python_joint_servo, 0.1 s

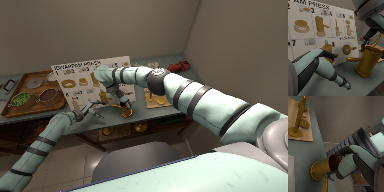R joints 79 -3 -86 37 148 -133 -110, 407 20 111, 0 1 -100, -82 -57 -1, 50, tips 11 7 104, 20 69 105, 6 70 105. L joints 7 39 -25 99 86 -41 28, 417 156 77, -8 -76 -64, -99 11 0, 81, tips 13 7 104, 20 -86 105, 5 -86 105. Torso joints 363. Base. Head -13 54. Camera 75 -14 662, 55 -13 -83, -22 -98 1
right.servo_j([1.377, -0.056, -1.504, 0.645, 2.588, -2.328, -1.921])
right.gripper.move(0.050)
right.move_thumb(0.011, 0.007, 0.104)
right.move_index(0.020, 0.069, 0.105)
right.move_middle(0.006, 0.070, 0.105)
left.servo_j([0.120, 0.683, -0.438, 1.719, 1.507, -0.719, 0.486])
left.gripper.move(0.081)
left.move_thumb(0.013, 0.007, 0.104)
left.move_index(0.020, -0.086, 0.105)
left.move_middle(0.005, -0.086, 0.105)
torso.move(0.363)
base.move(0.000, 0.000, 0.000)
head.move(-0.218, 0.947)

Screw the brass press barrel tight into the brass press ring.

right.servo_j([1.337, 0.034, -1.451, 0.674, 2.629, -2.138, -1.669])
right.gripper.move(0.035)
right.move_thumb(0.015, 0.028, 0.102)
right.move_index(0.019, 0.058, 0.104)
right.move_middle(0.005, 0.060, 0.103)
left.servo_j([0.123, 0.683, -0.439, 1.716, 1.510, -0.720, 0.485])
